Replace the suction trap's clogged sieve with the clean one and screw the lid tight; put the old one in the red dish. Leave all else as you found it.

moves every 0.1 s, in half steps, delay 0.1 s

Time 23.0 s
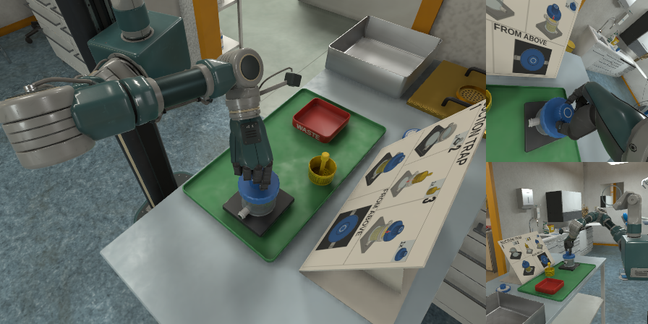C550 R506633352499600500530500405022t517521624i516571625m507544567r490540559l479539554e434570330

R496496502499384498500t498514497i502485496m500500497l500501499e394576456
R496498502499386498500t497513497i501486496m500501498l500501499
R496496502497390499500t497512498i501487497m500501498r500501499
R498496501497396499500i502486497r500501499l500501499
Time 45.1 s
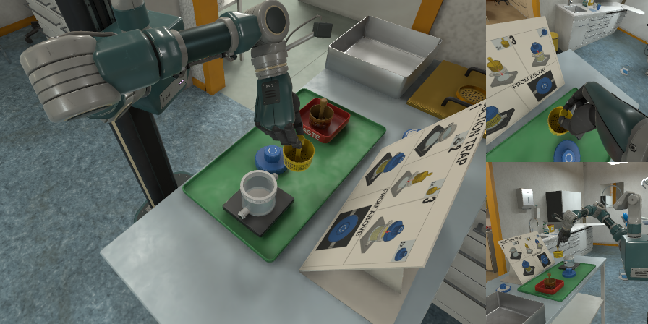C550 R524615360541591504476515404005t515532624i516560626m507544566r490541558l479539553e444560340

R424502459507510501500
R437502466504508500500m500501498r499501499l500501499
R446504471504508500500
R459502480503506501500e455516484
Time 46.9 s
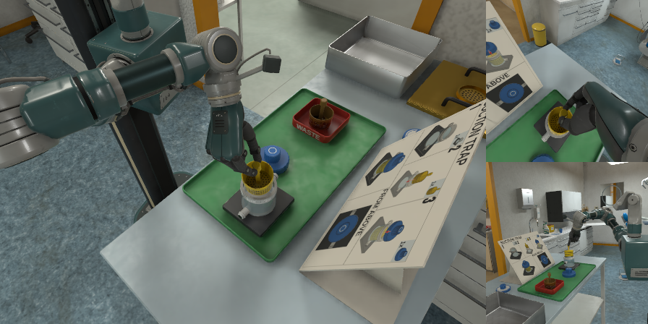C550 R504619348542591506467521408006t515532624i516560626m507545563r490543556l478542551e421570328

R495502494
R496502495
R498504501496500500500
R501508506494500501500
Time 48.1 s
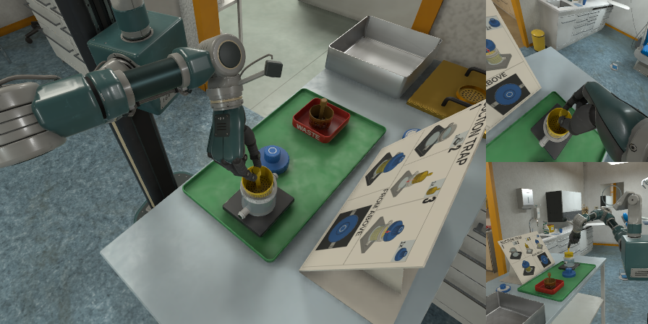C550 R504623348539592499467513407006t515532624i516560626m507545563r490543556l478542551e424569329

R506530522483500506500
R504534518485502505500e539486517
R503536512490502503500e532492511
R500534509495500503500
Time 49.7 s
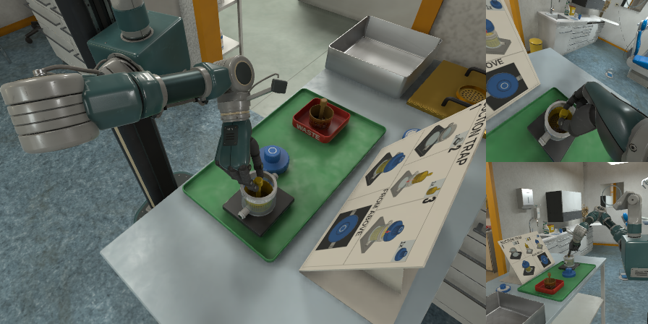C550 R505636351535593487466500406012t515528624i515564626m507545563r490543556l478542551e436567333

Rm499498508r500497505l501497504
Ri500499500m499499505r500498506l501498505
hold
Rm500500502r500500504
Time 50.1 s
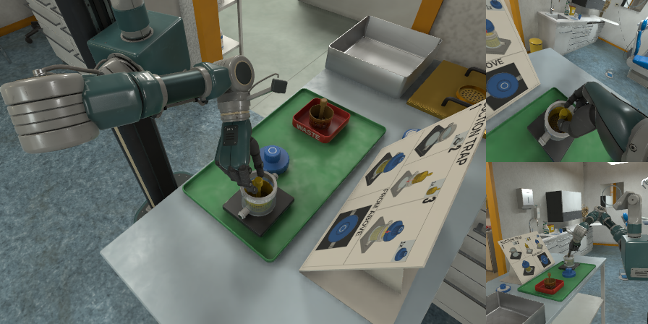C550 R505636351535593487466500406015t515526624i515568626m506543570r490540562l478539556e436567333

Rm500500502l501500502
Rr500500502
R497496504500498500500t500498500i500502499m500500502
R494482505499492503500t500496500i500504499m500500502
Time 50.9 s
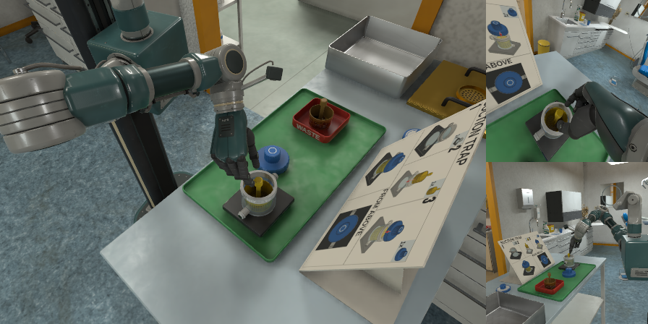C550 R503629353532594491480498402022t515521624i515572625m506543574r490540566l479539560e432566332

R512482548497466512500t500492500
R521492557497466512500e522482518
R525498561497466512500e531482523
R529502564497466512500e538484524
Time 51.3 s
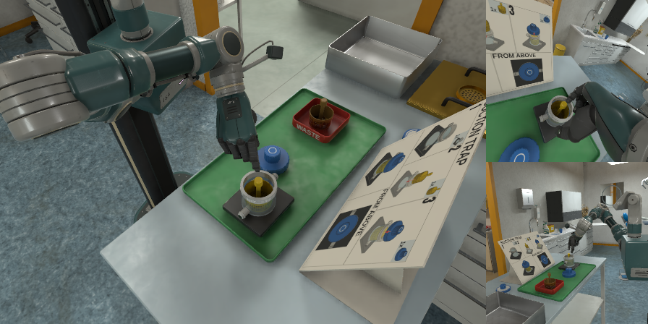C550 R506626363524597496504495400036t515512624i515582625m506543574r490540566l479539560e433563335

R529504564498466514500e540490523
R528506562498466514500e540492523
R527510560499466512500
R524516553499466512500
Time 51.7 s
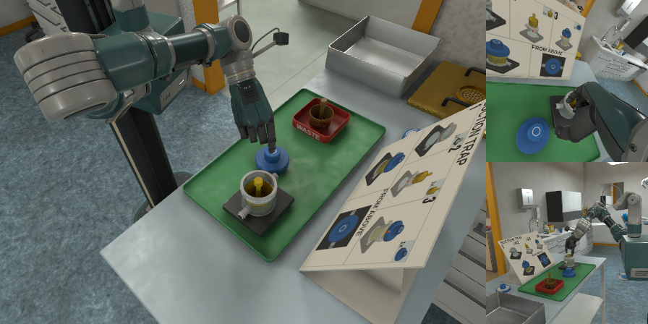C550 R511628376514599499529495404036t515512624i515582625m506543574r490540566l479539560e442559341

R520524546499466512500
R515530535499470512500
R511534523498472510500
R507534514497476508500
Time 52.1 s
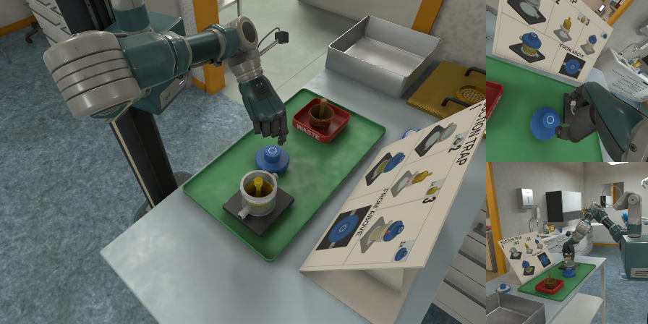C550 R515633384505600501550498414036t515512624i515582625m506543574r490540566l479539560e450561343

R503532510499480507500
R501528506498484505500
R500522504499490503500
R499512503499494503500
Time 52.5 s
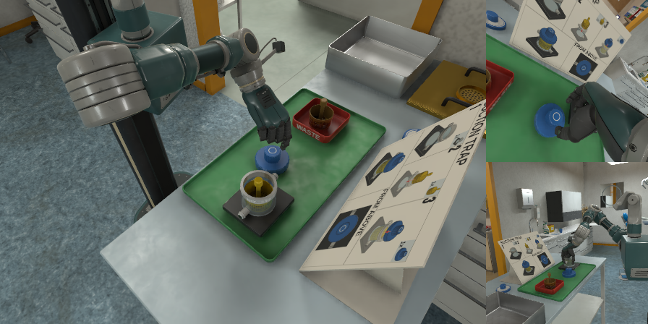C550 R516640385500600500562500422036t515512624i515582625m506543574r490540566l479539560e453564342

hold
R499500503500500500500
R499500503
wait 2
R499518503e505502502
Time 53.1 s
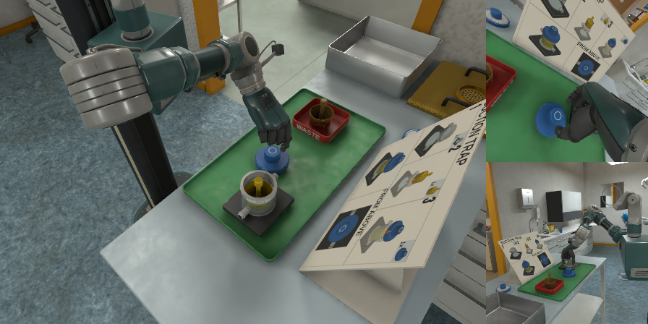C550 R516641385500600500563500423036t515512624i515582625m506543574r490540566l479539560e453565341

R498536501t500503500i500497500
R498544501t500506500i500495500
R498542501t500503500i500498500
R499534503t500507500i500494500
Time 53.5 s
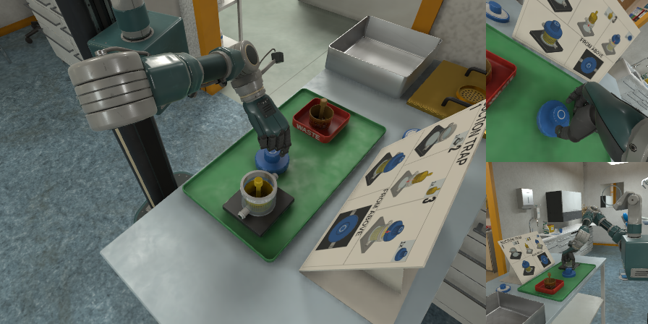C550 R516647385499600500563500422033t515514624i515580625m506543574r490540566l479539560e456567341

R499526503t500511500i500490500
Rt500504500i500494500
R498504501t501506499i501493499m500500499r500500499l500500499
Rt501512497i501487497m500500497r500500497l500500497
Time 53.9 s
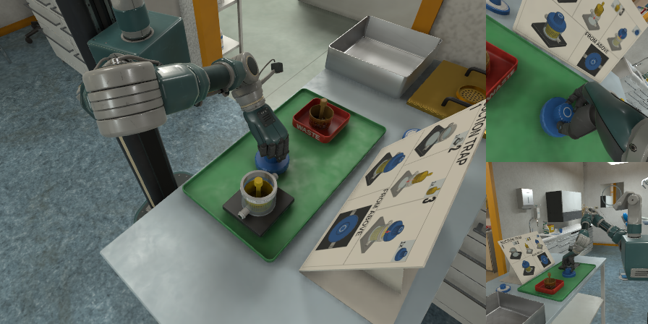C550 R516652385499600500563500423022t515522625i515573626m506543574r490540566l479539560e458569341

R499500503t501519495i502481495
Rm500500497r500500497
Rt501520495i502480495m500500497r500500497l501501497
R499496503i503480495m500500497
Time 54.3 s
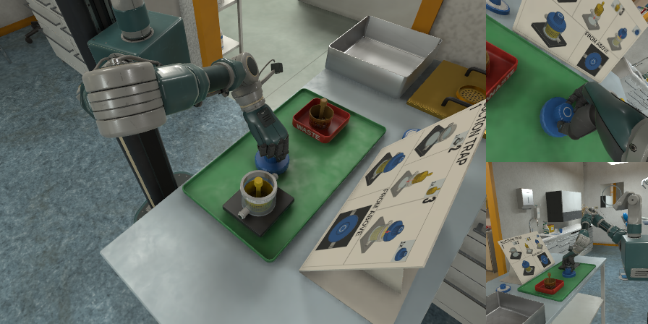C550 R516653385500600500563500423019t515523624i515571625m506543571r490540563l479539557e458569341

R499478503500490500500m500500497r500500497
R499456503499480498500m500500497r500500497l500500498
R498434501499472498500
R496424502500466500500m500500497r500501497l500500498e436484478
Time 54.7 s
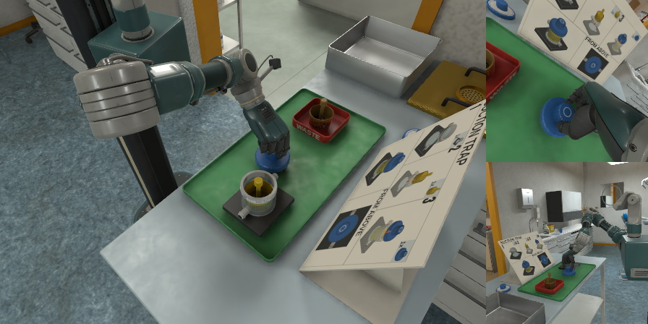C550 R516648385500600500568500427019t515523624i516571625m506543567r490540560l479540554e455568340

R496424495500462500500e431492471
R494430487500462500500e431504467
R492442475500462500500t502519495m500501498r499501499l500501499e428520462
R491452467500462500500
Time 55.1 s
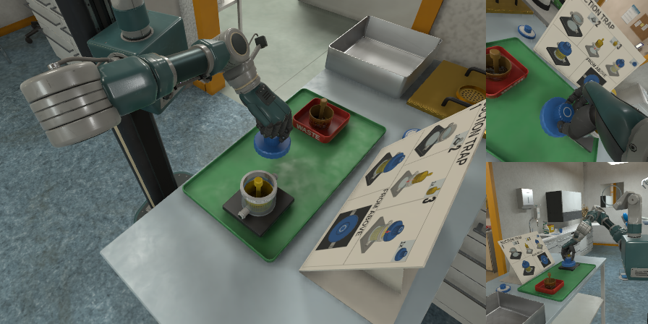C550 R515633384500600500585500447019t515523624i516571625m506544565r490541557l479540552e441566334

R486464458500462500500
R483472451500462500500m500501499r500502499l500501499
R481480443499462498500
R480486436499462498500
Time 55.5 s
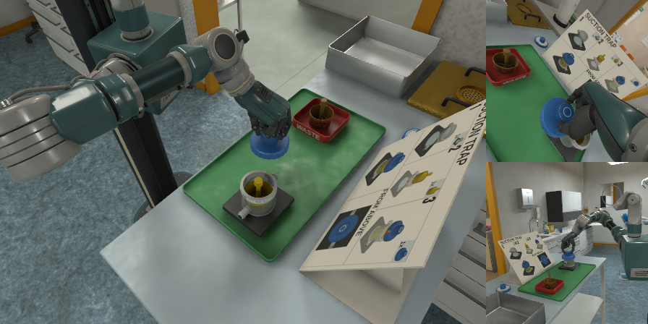C550 R513625375499600500596501472020t515523624i516571625m506545563r490542556l478541551e426575326

R477494435500464500500
R479498439498466501500e442550481
R483500446498470501500e452540488
R484500454497476499500
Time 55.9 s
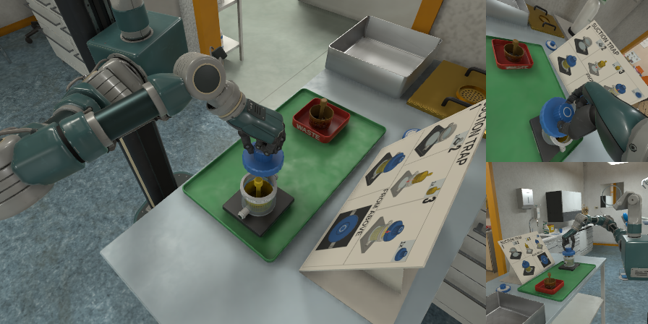C550 R508623361500600501600500498020t515523624i516571625m506545562r490543556l478542551e413587320

R487502464500482500500
R490500476500488500500
R495500489500492500500
R497500499
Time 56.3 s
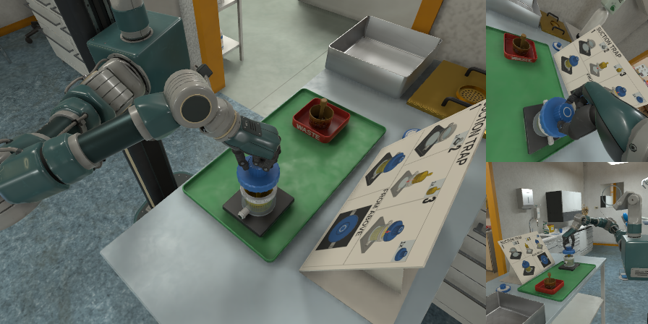C550 R506624353500600501599500512020t515523624i516571625m506545562r490543556l478542551e407592319

hold
Rt503519496
R499498503
hold
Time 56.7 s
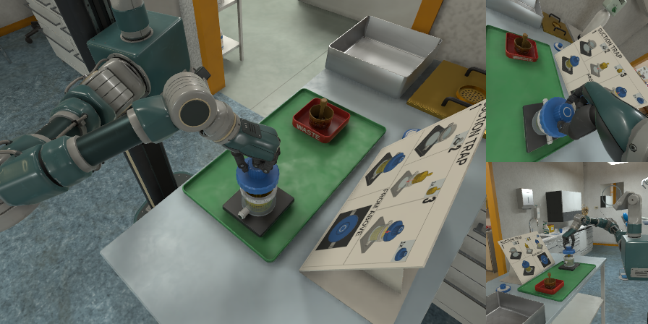C550 R506624352500600501599500514020t515523624i516571625m506545562r490543556l478542551e406593319

hold
hold
R501504502
R501508502
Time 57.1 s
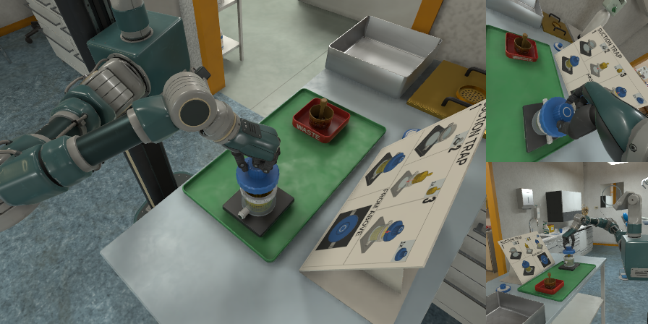C550 R506624352500600501599500513020t516523624i516571625m506545562r490543556l478542551e407593319

R501510502
R501510502
R501510502
R499510503
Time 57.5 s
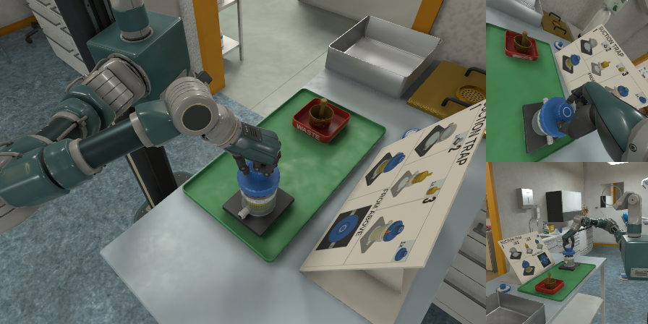C550 R506626352500600501599500513020t516523624i516571625m506545562r490543556l478542551e407593319

R499510503
R499510503
R499510503
R499510503
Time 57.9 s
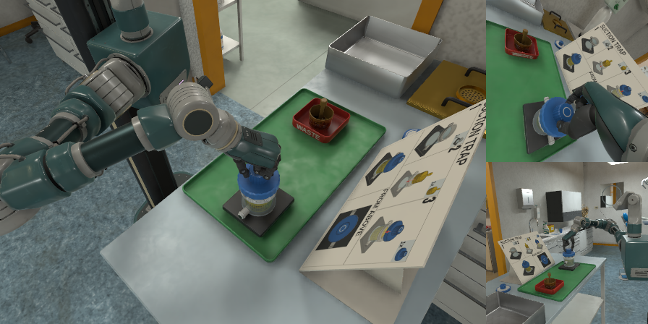C550 R506628352500600501599500514020t516523624i516571625m506545562r490543556l478542551e406594318

R499510503
R499510503
R499510503
R499510503
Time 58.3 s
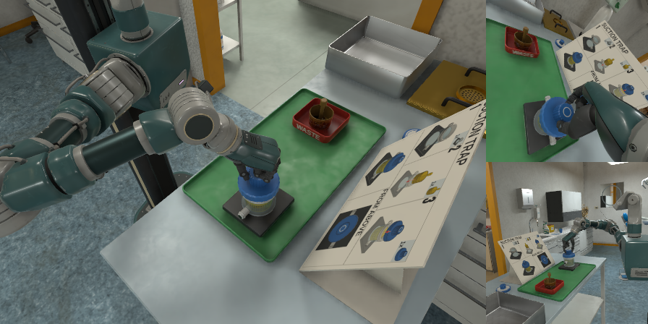C550 R506631352500600501599500514020t516523624i516571625m506545562r490543556l478542551e406595318

R499510503
R499510503
hold
R499498503
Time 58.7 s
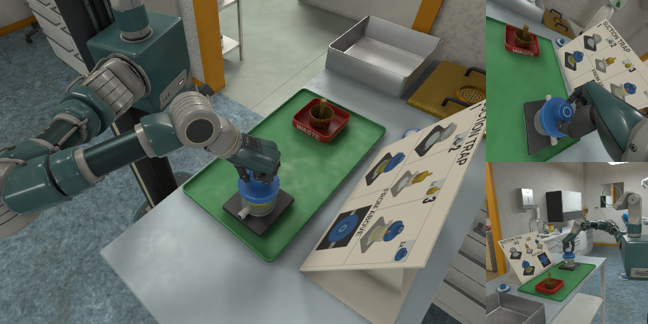C550 R506632352500600501599500514020t516523624i516571625m506545562r490543556l478542551e406596318

hold
hold
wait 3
R499500503498540501500t501517496i501483496
R497500504498578501500t501513497i501487497
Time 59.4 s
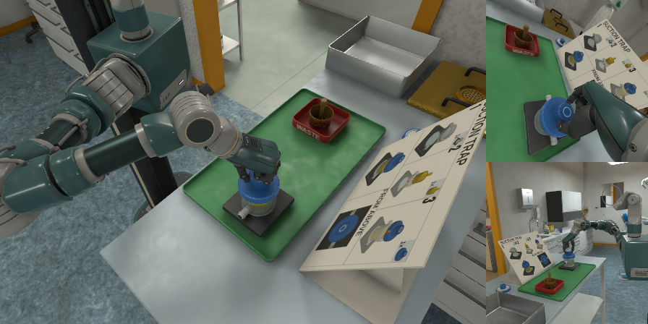C550 R506632352500600501599500514020t516523624i516571625m506545562r490543556l478542551e406596318

R499500503500598500500t500510498i500489498
R499500503500604500500t500508498i501491498e553444512
R499500503500610500500t500506499i500493499
R499500503500612500500t500506499m500500501r500500501l501500501
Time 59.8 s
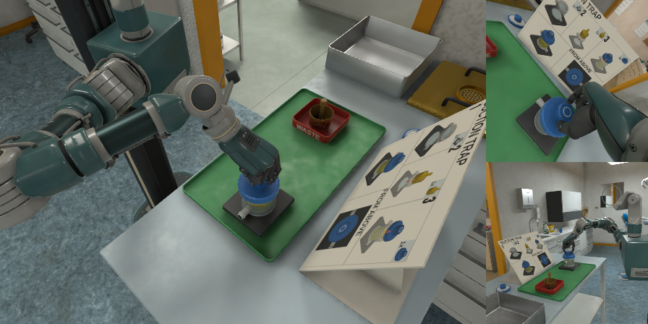C550 R506632352500600500588501452021t516523624i515572625m506545562r490543556l478542551e413588320

R499502503501614502500t501507499i501492499e599434539
R499502503501616502500t500508498
R499502503501616502500t500508499e591438556
R499502503501614502500e583448556
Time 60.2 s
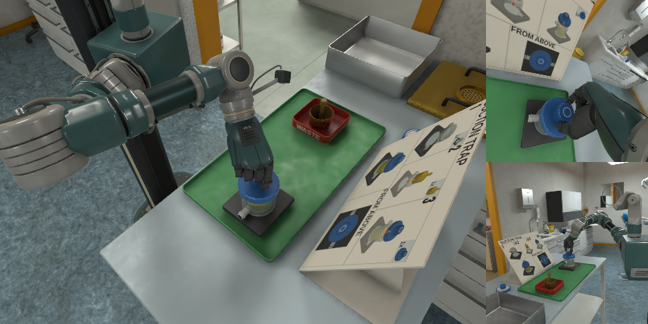C550 R506632352500600501525500403022t515522624i515571626m506545563r490543557l479542552e433575327

R499500503501614502500t501509498r500500499e571452559
R499502503501614502500l500500499e563468552
R499502503501616502500t502508499i500493499
R498502501501614502500
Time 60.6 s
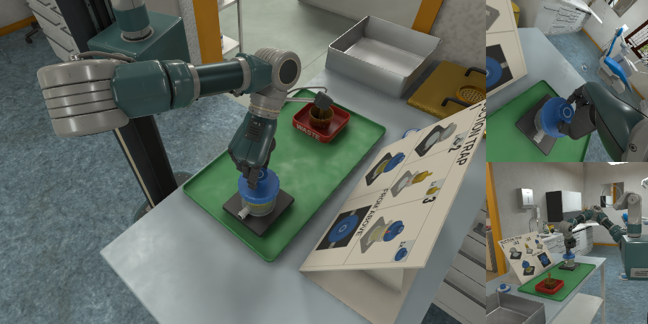C550 R506633351500600500445500416021t514522624i516571626m506545563r490543556l479542552e448565339

R498502501500592500500t501504499i500497499l500500501e527508509
R499500503500552500500t500501500i501500500l500500501
R499500503502496499500t500499500i501501500
R499502503501438497500t500499500i500502500
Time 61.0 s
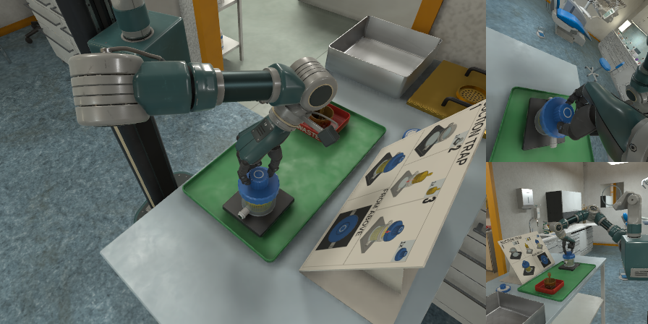C550 R506633351499600500406499465023t514521624i515572625m506545563r490543556l478542551e454565341

R499500503499400498500t500498500i500502500e470494488
R498498505497386499500t500498500i500503500
R498498505499384498500t499497500i500504500
R499498503499384498500m500499502r500499502l501500501e431508463
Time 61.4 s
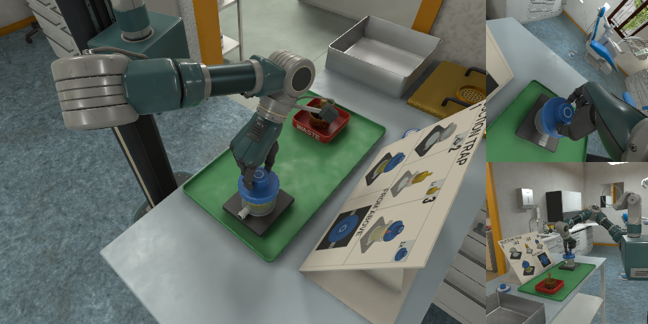C550 R506633351499600500442500418027t515518624i516574626m506545563r490543556l478542552e449565339

R499498503499386498500m500499505r500498504l501498503
R500498504499386498500m500500506r500499503l501497504
R499498503499386498500m500500506r500499506l500498505e402552450
R499498503499386498500t501500500m500500505r500499505
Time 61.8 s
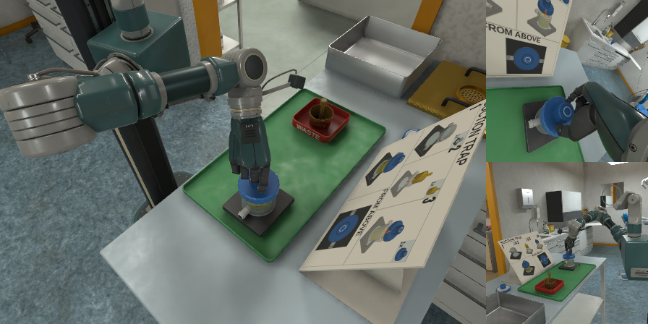C550 R506633352499600501522501402030t514516624i516578626m506544568r490541559l479540554e433569330

R499498503499388498500m500499504r500499505l500500503
R499500503499390498500m500499503r500499503e407580465
R499500503499394498500t500505500i499495500l501500502
R499498503499398498500m500500501
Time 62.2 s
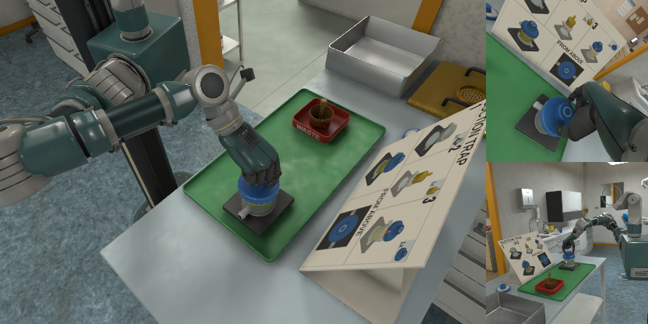C550 R506633352499600500586501449030t515516624i516578626m506544573r490540565l478539558e413583322

R498498501501408497500t500505500i500495500
R501500502502438499500t500501500i500498500
R499500503502476499500t500504499i501493499
R498500505500528500500t501511498i502486498m500500497r500500498l500500498e499488503
